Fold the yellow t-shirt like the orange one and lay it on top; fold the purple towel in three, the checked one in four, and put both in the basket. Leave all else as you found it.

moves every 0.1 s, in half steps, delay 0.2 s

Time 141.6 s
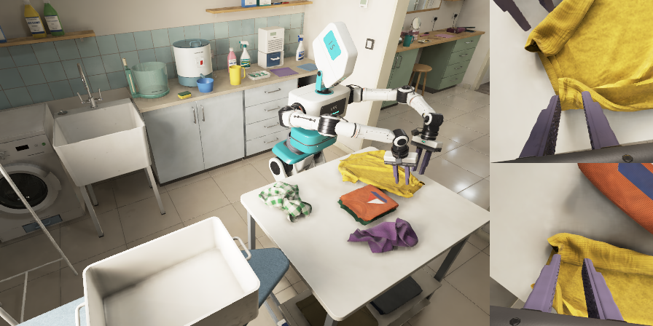C535 R680719522532595502420525555032e585645531 L709720542490597477468519593032e717653633

R450482521496480517500 L500486550509532492500
R451482523494478515500 L498486548511532491500
R453482521496478514500 L501486548511532491500e503482519
R451482520497480515500 L501486548509532492500
R451482520497480515500 L501486548509532492500
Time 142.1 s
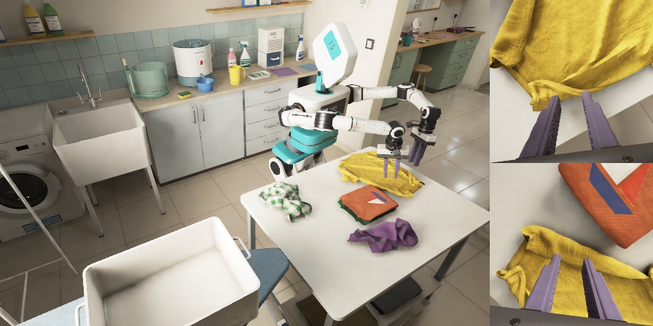C535 R668715527519598503410517539032e580639531 L709716554492599486496513599032e719651639

R453482521496478517500 L501486548509532492500
R451482520494480515500 L503486547509532492500
R454484520496480514500 L502488546509532492503
R459494519498476510500e481484503 L496496539506532495500
R466506518500474503503 L493504535503534497504
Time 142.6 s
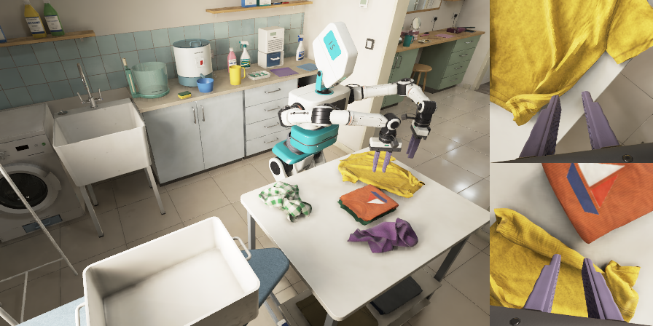C535 R654710533504600501402504518032e576634531 L710712568498600497530503595032e721647645

R467512517500474500500 L491508533500534500500
R467512517501476502504 L491508533500534500500
R469512516501476502500 L491508533501534502500
R470512517500474500500 L490508532501534502503
R469512518500474500500 L490510532500534500500
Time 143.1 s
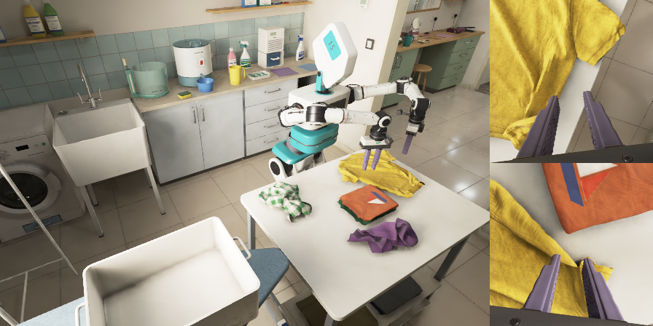C535 R644711538500600500400500495036e570632530 L708712578501600500558500581036e723648652

R467510517500474500503 L490510532500534500500e505504527
R467510517501474502500 L490508532500534500500e503500529
R469512516501474502500 L490508532500534500504
R470512517500474500500 L491508533501534502500
R469512518500474500500 L491508533501534502500
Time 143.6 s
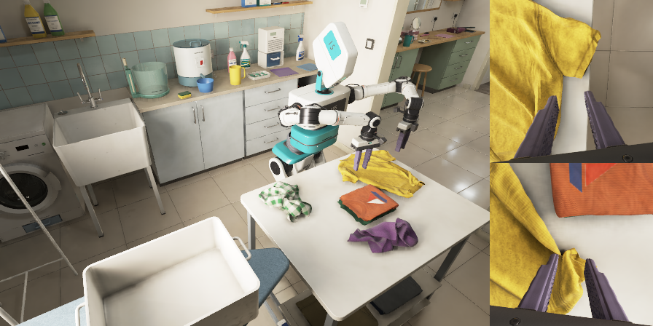C535 R635714543500600500404500470039e562633528 L705715587500600500581500558039e724650660

R467512517500474500500 L491508533500534500500
R467512517501476502503 L490508532500534500503
R467512517501476502500 L490508532500534500500
R470510514500476500500 L493508529500532500500
R482506510500484500500 L495506519500520500500
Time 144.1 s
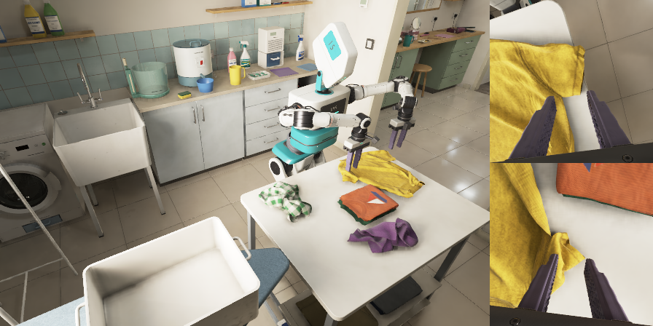C535 R627717548500600500414500448039e556635526 L703717596500600500596500529046e725652668

hold
hold
R500500500
hold
hold
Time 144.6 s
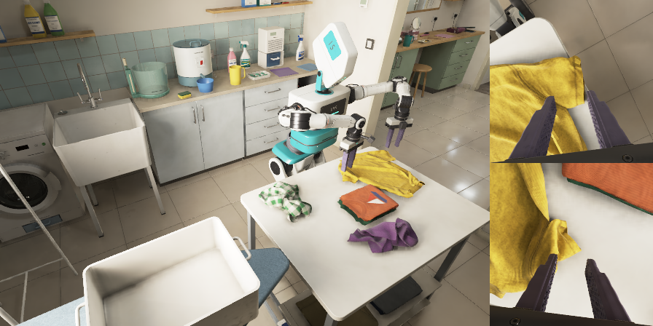C535 R623718550500600500421500439042e553636525 L702718600500600499599500514046e725654672

R499526496500508500500 L504524505
R498550494500514500497 L507548512500502500500
R499560493500516500500e510518494 L510560515
R499558493500514500500e510516494 L509556514500502500500
R498546494500510500500 L506544508
R499534498 L503534503
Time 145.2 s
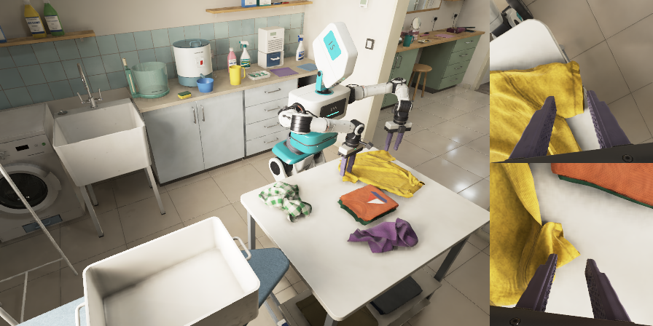C535 R622725549500600500417500444042e554639524 L703725602500600500599500513046e725657674

R500528500499500498500 L500530500
R500526500 L500526500
R500516500 L500516500
hold
hold
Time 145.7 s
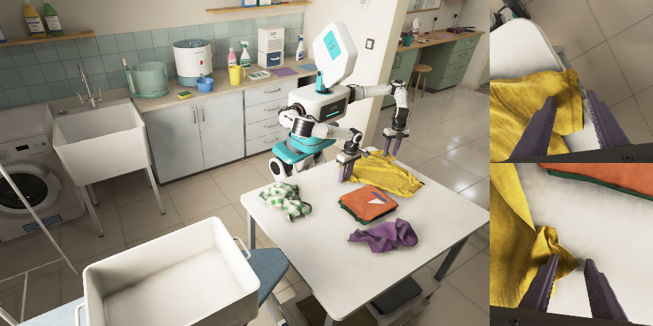C535 R622736548500600500414500449039e556643523 L704736603500600500599500512046e726661675

hold
R499510498500500503494 L500504500502500499493
hold
hold
hold
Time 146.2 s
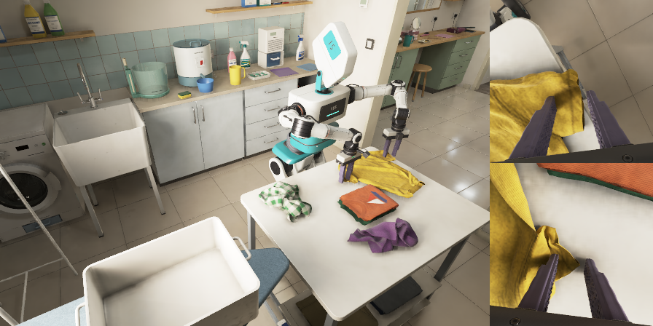C535 R622736548501600500414501449038e555643523 L704737603500600500599500512045e726661675

hold
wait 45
R496510498500500503494 L502502499500500500492
hold
hold
hold
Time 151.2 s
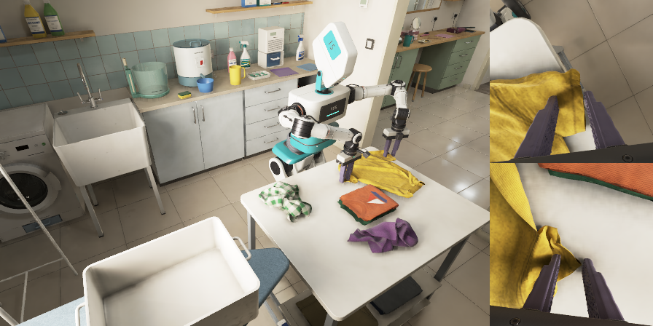C535 R622736548501600501414502449032e555643523 L704737603500600500599500512037e726661675

R496510498497500503494 L501502502502500499492
hold
hold
hold
R496510498500500503494 L502502499500500500493
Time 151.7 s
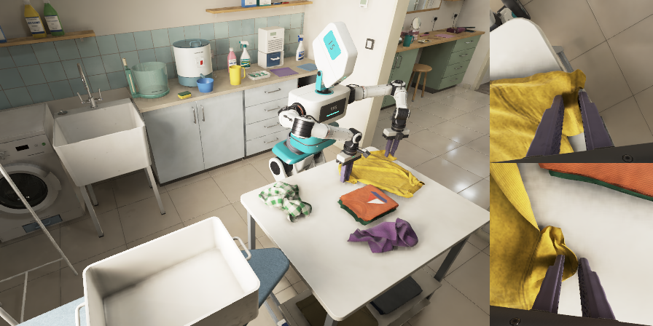C535 R622736548502600500414501449021e555643523 L704736603500600500599500512023e726661675

hold
L502502499500500500497
hold
R496510498498500504492 L500502500500500500493
R496510498498500504492 L500502500500500500493
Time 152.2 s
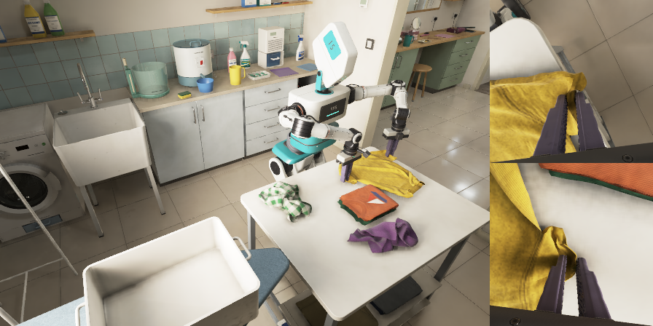C535 R623736548502600500414502449015e555643523 L704736603500600500599500512013e726661675

R496510498500500503500
hold
hold
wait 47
R486500493 L500498500
R478492490 L500492500
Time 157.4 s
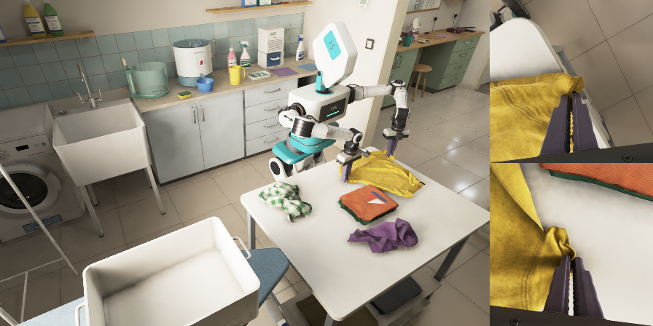C535 R623736548501600500414501449006e556643523 L704736603500600499599500512005e726661675

R475484489498500501495 L500488500
R478478490498498501500 L500486500
R487472490500486500500 L500490500
R492470491500476500500 L500494500
R498480494500482500500
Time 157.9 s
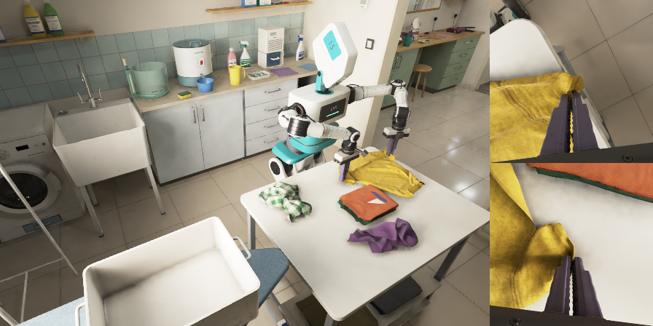C535 R618733546500600500414500448003e550642523 L704734603500600500599500512005e725660675

R499494498
hold
hold
R500500500
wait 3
L495482497500490500500e499486496
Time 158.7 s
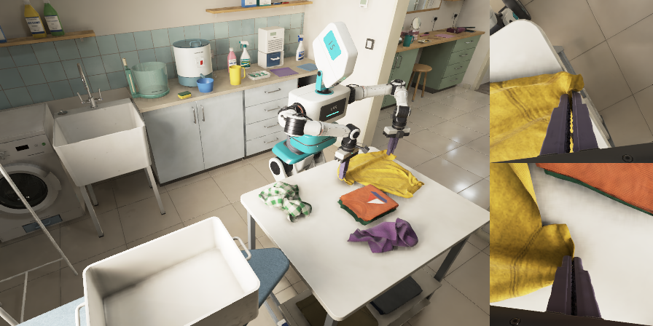C535 R617729545500600500421500439002e547641523 L704733603500600500599500512005e725660675

L489462491500480503500
L487452487500476503500
L484454487500476503500
L477460482500476503500
L470466476500476503500
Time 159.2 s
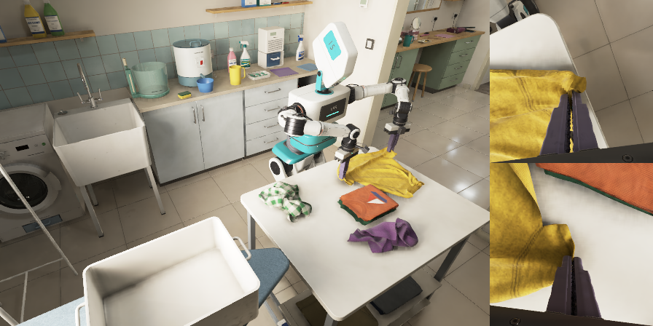C535 R617729545500600500421500439002e547641523 L702726601499600499597501526004e725657674

L467468473500476503500
L464468470498476504500
L459476466498476504500
L455486465500476503500e493478451
L452488462500478503500e493476454
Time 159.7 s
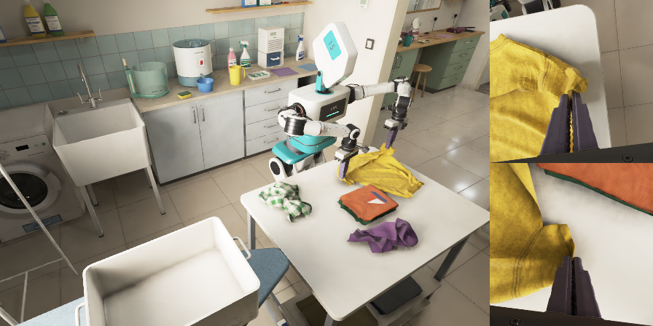C535 R617729545500600500421500439002e547641523 L693716595496600498588505547004e725652666

L452490462498478504500
L452500462499476506500
L454508463501476504500
L452512462500476503500
L454514463498476504500
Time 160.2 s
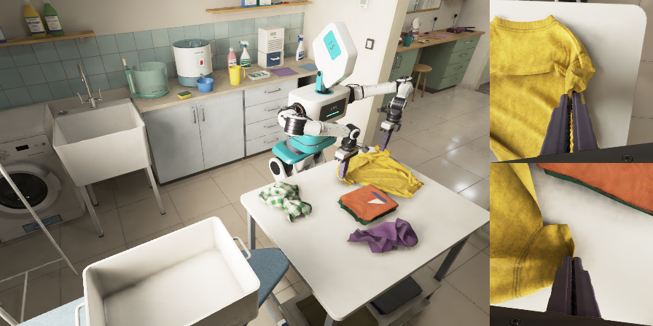C535 R617729545500600500421500439002e547641524 L680715584493600497575507565004e723647653

L459522466499476506500
L463528471501476504500
L464532473501476504500
L467534473498476504500
L475538479498478504500
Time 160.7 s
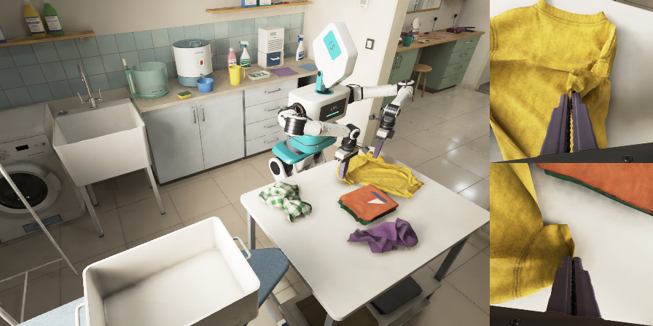C535 R617729545500600500421500439002e547641523 L668720575491599496558509581004e719648640

L484542487501478504500
L488544489501476504500e496512485
L489542491501478504500
L493524495500486503500
L499508498
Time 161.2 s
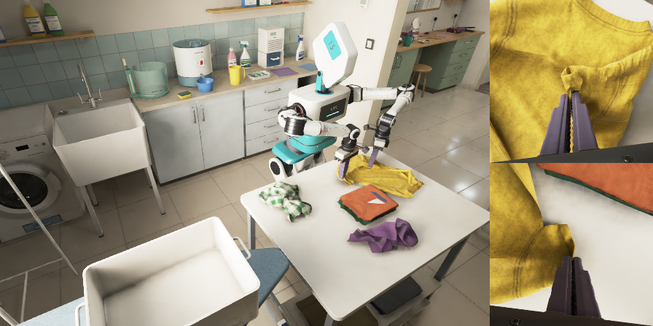C535 R617729545500600500421500439002e547641523 L663730571488599494541510591004e717651633

hold
L500500500
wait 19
L500500500500500500518
hold
hold
hold
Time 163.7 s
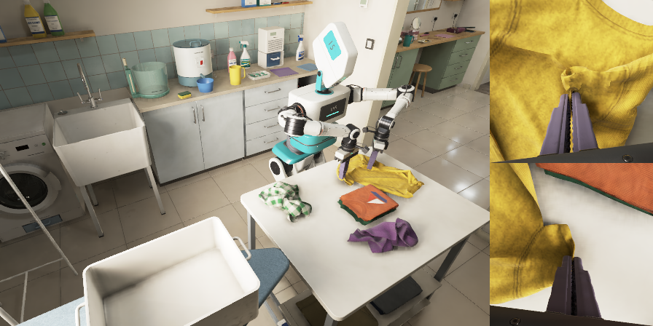C535 R617729545500600500421500439002e547641523 L662733570488599493535511593004e717653632

hold
hold
L500490500
L499474498
L497462497500500500504
L496458498
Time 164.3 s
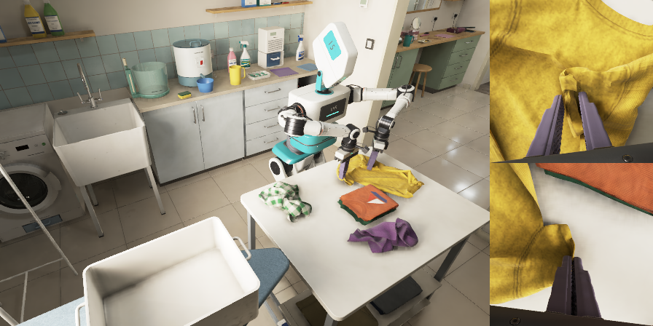C535 R617729545500600500421500439002e547641523 L662733570487599493535511593022e717652632

L497458500500500500506
L497458500
L499468498
L499484498
hold
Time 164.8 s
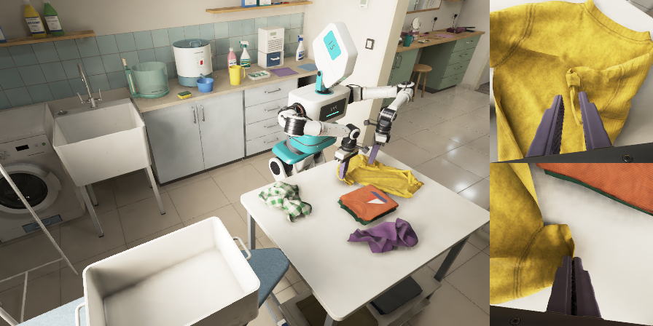C535 R617729545500600500421500439002e547641523 L661722570487599493535511593022e716648633

hold
hold
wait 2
R508482506500508500500 L519496523500514497505
R515462511502516499500 L537490545499530496510
R518452516502518499500 L546486555496534495500
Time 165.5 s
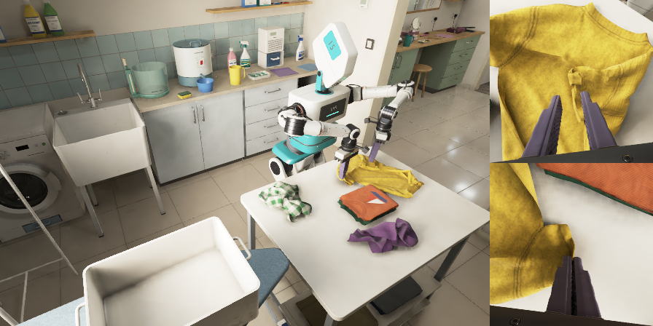C535 R617729545500600500421500439002e547641523 L661720570488599493535511593028e716647633

R520456517502518499500 L545486554496534495500
R528460521503518497500e520472512 L545486551499534496500
R536464527503520497500 L545486551501534494500
R541466534503520497500 L545488554499534496500
R542468535502518496500 L544488552499534496500
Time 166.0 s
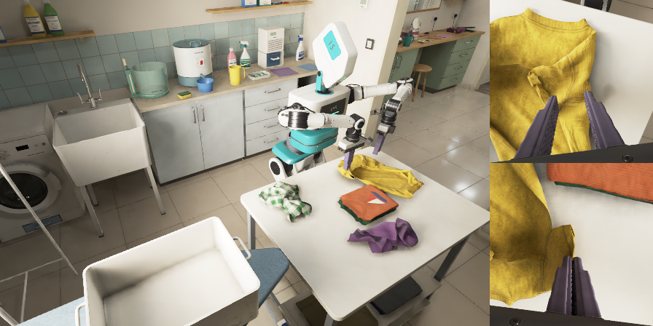C535 R622718549502600501412503452002e551635526 L673716583490599494561511578038e722648649

R540476532502516496500 L540490545499530496500e504504551
R538486530502514499500 L532490536500526497500e502500543
R538492530502514499500 L531490534500522497500
R538494530502514499500 L529492535500522497500
R538494530503512497500 L529492535500524497500
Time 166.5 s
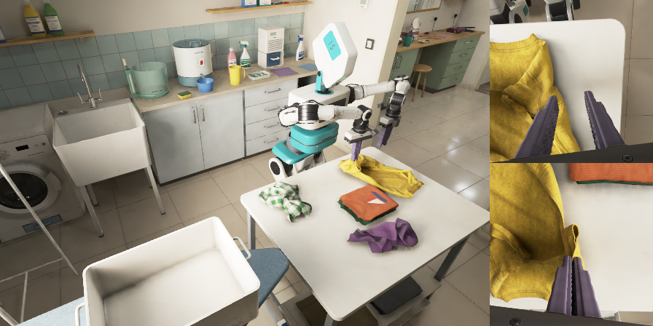C535 R634711559504600502405505469002e561629529 L684713596492600496583509555038e724650665

R537494529503512497500 L528492534500524497500
R537500529503514497500 L529492535500522497500
R538506530500514497500 L529490535500522497500
R538510530500512497500 L531490534500522497500
R537510529503512497500 L531492534500522497500
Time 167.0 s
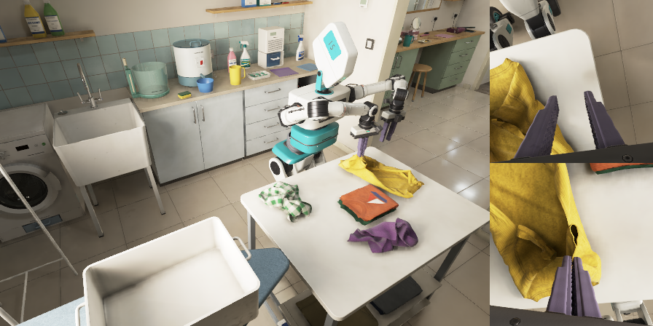C535 R645710567506600504402507481002e572627533 L693711606494600497593507536038e724653676

R537510529503512497500 L530492533500522497500
R538512530503514497500 L527492532500524497500
R540520532503516497500 L518494522500528497500
R540532532503518497500 L506498508502532496500
R540538532503518497500 L502500499502534496500
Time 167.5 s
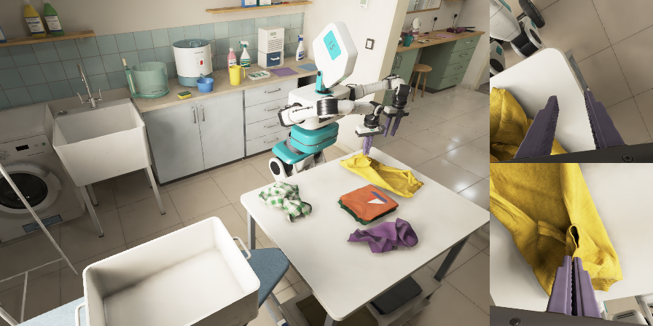C535 R655713575509600505401509493002e583628538 L700708615496600497599505514038e723656687

R541538531503520497500 L502502499500534497500
R530542524503520497500e536510522 L501500502500534497500
R520546517503518497500 L501500502502534496500
R515548511503518497500 L499500498502534496500
R513548510504518499500 L499500498500532497500e499490498
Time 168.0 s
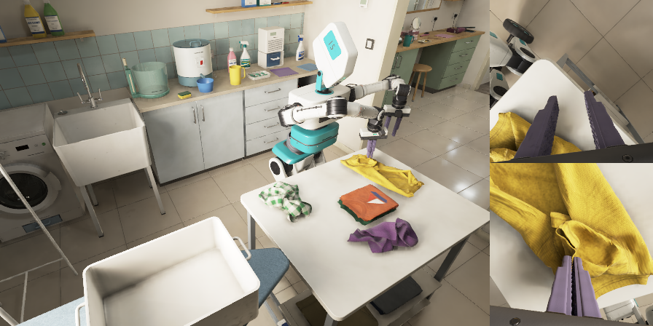C535 R665724583511599505401510511002e595631544 L701708615498600499598501482038e723656686

R508530506 L501500502500520500500
R503508503502504499500
L500500500500500500500
hold
R500500500
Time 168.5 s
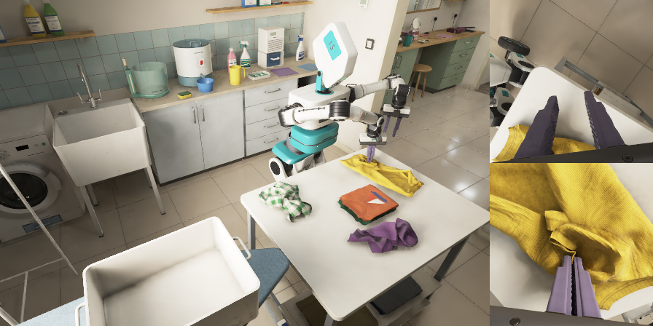C535 R667731585512599507403511522002e599635545 L701708615500600500593500464038e723655686

hold
hold
R500500500500500500519
hold
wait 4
R500494500
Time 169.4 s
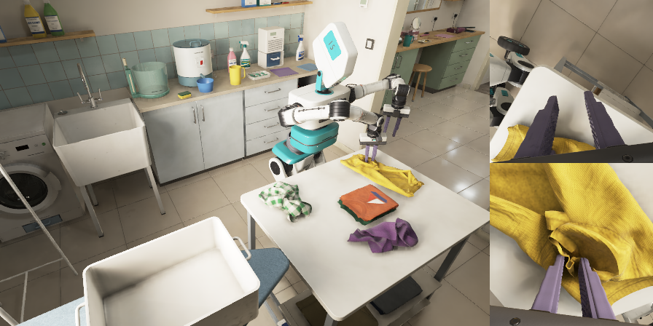C535 R667731584512599507403511521021e599635545 L701708615500600500593500464038e723655686

R500480500
R500466500500500500503
R500460500
R500462500
R500462500
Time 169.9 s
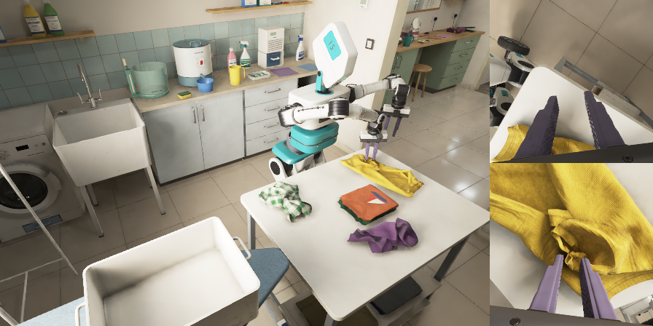C535 R667726585513599507403511521024e598633545 L701708615500600500593500464038e723655686

R500468500
R500482500
hold
hold
R489498499500506500503 L493502498500486500500
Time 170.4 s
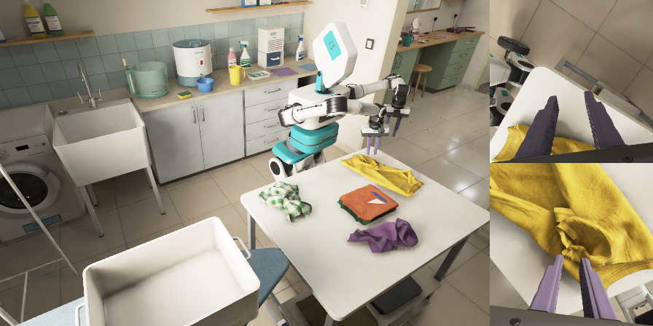C535 R667719585513599507403511521024e595629546 L701708615500600500593500464038e723655686

R477496498503510500505 L486502496500470503500
R473494499503512500500 L483502496501464504500
R473496499503512500507 L485502494501464504500
R472496500502512499500 L485502494500466503500
R473494499503514497500 L483502496500466503503
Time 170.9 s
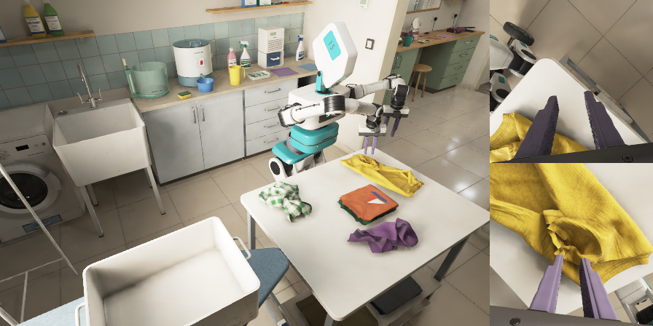C535 R662718584513599507405511529031e592627544 L698709614498600500599502485038e723654685

R473492499504514499500 L483502496500464503500
R473494499503512500504 L485504494501464504500
R473494499503512500500 L485502494501466504500
R473496499503512500500 L485502494500466503500
R473494499503512500500 L484502493500466503500
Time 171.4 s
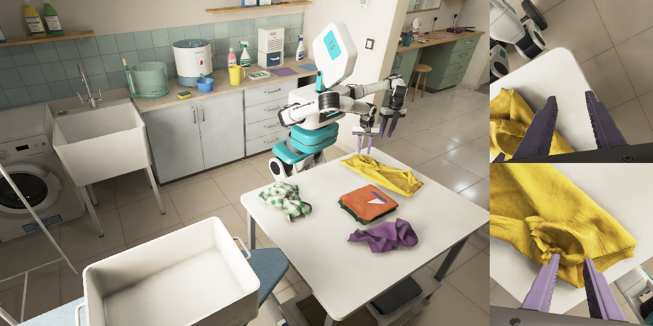C535 R655716584515598508409511540035e585623542 L694709613495600499598505518041e723654683

R473494499503512500504 L485502494501464504500
R473494499504512499500 L483502496501464504500
R473494499504512499500 L483504496500466503500
R473494499503512500500 L485502494500466503500
R473494499503512500504 L485502494501464504500e499490498
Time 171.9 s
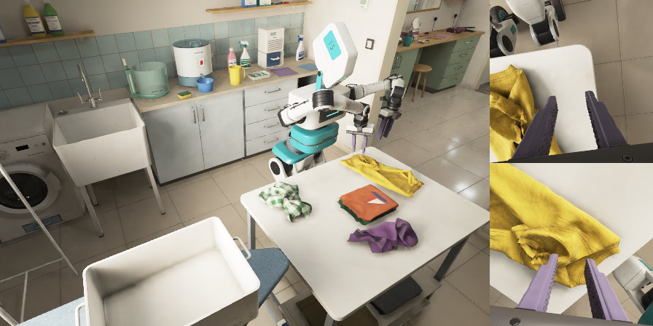C535 R648715584517598509415510551039e578620541 L690710612492600497587508549041e724654682

R473494499503512500500 L485502494501464504500
R473496499503512500500 L484502493501466502503
R483500501503512500500 L482506494503466503500
R490506503503510500500 L479510494501466504500
R493508504504508502500 L478512495502466506500
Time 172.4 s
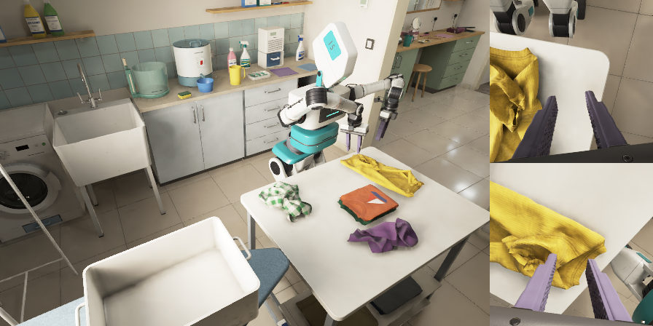C535 R640713584519598510421509561043e570617540 L685711610491599495566509575041e724652681

R493508504504508502500 L478510495504466505500
R493508504503508500500e501490510 L478510495504466505500
R494508505501508502500e500482516 L478510495504466505500
R494508505501508502500e500484516 L478510495502466506500
R493508504503508500500e499486514 L478510495502466506500
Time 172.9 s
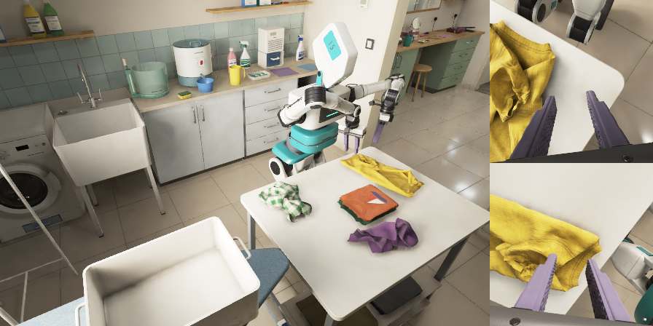C535 R638715585519598511427507568043e569616540 L679713608488599495538509592044e724652678

R493508504503508500500e499484514 L476510494504464505500
R493508504503508500500e500482516 L476510494504464505500
R493508504503508500500e501480520 L478510495502466506500
R494508505503508500500e502480524 L478510495502466506500
R494508505503508500500e502480524 L478510495504466505500
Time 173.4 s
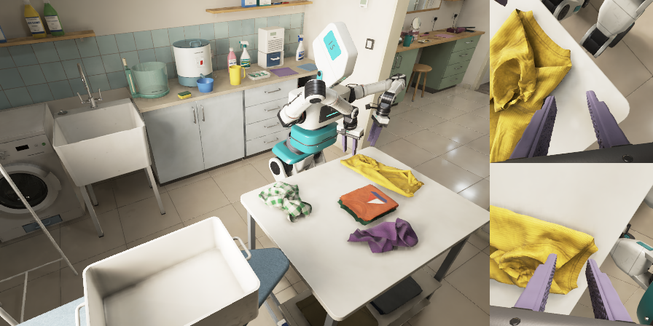C535 R637718586519597512432505573043e569612545 L673716607486599493505507600044e724651674

R493508504503508500500e502482524 L476510494504466505500
R493506504503510500500e504482523 L476510494503466503500
R493506504503510500503e504484523 L478510495503466503500
R493508504503508500500e505486522 L479508494502466506500
R493508504503508500500e504488520 L479510494502466506500
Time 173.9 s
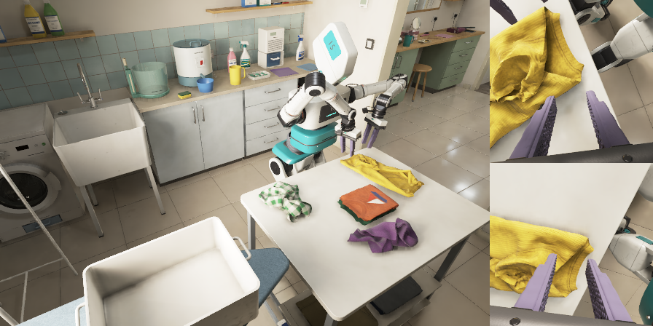C535 R635720587520597512438502579043e570606551 L667719606484598491473504596044e724650671

R493508504503508503500e505490519 L478510495504466505500
R493508504501508502500e505492519 L478510495504468505500
Re502494512 L488506495501480504500
hold
L500500500500498500500
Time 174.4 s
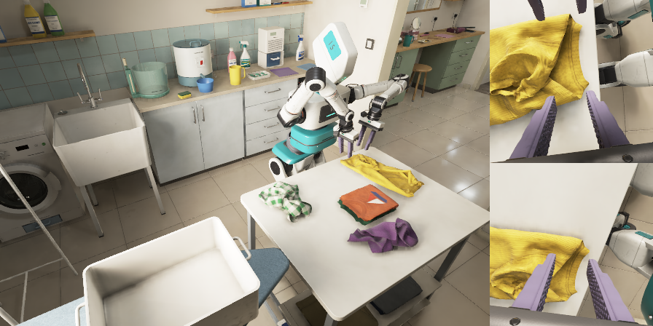C535 R633722588520597513445500583046e571603557 L661722604483598489445500584044e724649666

hold
hold
R492532509496492501505 L498532504499514496505
R486562517491486502500 L496562508501526492500
R487558513491490502500 L496560508501520494500
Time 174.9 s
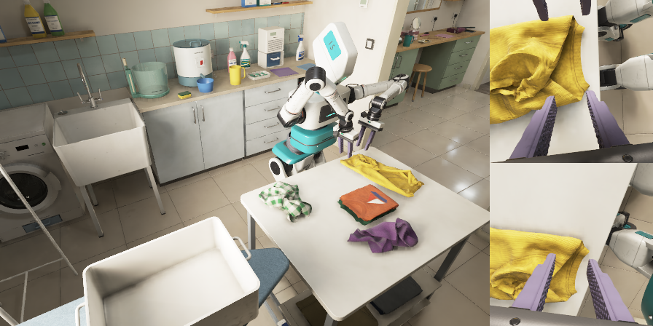C535 R633722588520597513445500583046e571603557 L661722604483598489444500583044e724649666

R495538504e543498548 L498538504
R497528500e532504528 L500528500e501506494
R499526498e529506520 L502526499
R500516500e519504513 L502516499
R500506500e507502505
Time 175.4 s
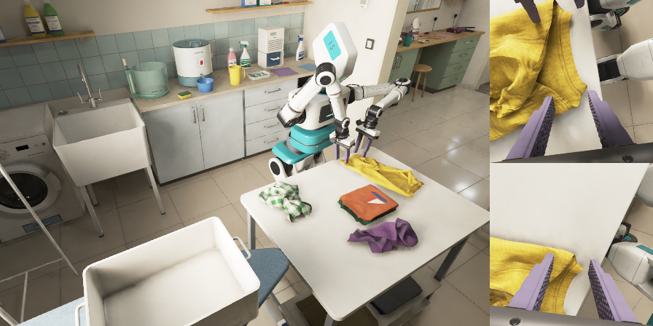C535 R630735590518598509439504579051e585602570 L660735605485598491455502589049e725653661

Re500502500
hold
hold
R500502500501500502493 L500504500503500500494
hold
hold
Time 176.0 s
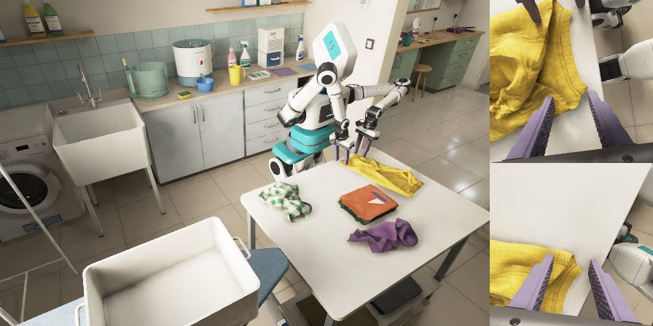C535 R630736590519598509439504579051e587603572 L660736605486598490455503589049e725654661

Re504500505 L500504503501498502497
L500504503
hold
hold
R500502500500500500493 L500504503503500500495
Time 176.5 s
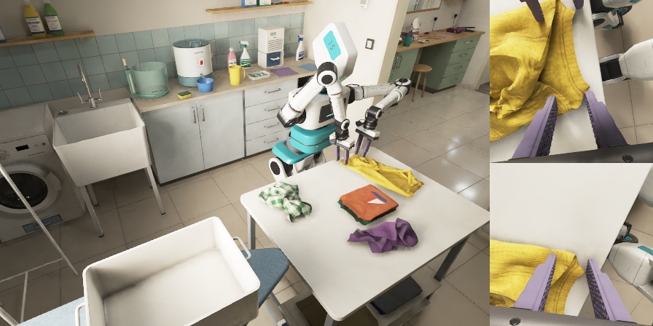C535 R631736590518598509439504579044e587603572 L661736605486598490455503589041e725653661

hold
hold
L498504501501500502500
hold
hold
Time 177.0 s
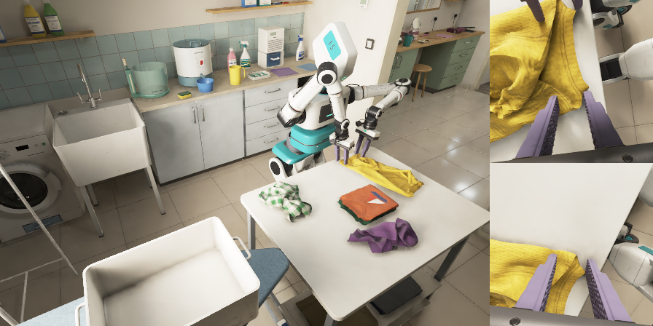C535 R631736590519598509439505579037e587602573 L661736605486599490455503589036e725653660

R498502501
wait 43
R498502501501500502492 L500504503501500502493
hold
Re501500502
hold
L498504501503500500497
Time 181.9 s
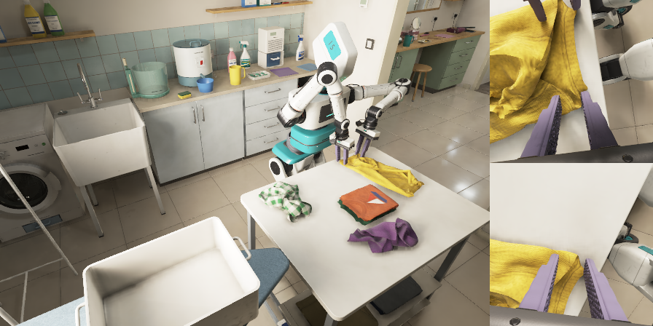C535 R631736590519598509439504579037e587602573 L661736605486598490455503589030e725653661

hold
R498502501501500502493 L500504503501500502496
hold
L500504503501498502497
hold
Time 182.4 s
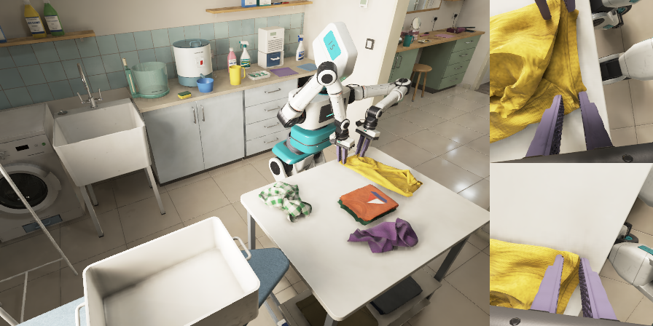C535 R631736590519598509439504579023e587602573 L661736605486598490455503589023e725653661

R498502501500500500493 L498504501503500500495
Re502500506
R498502501501500502497
hold
hold
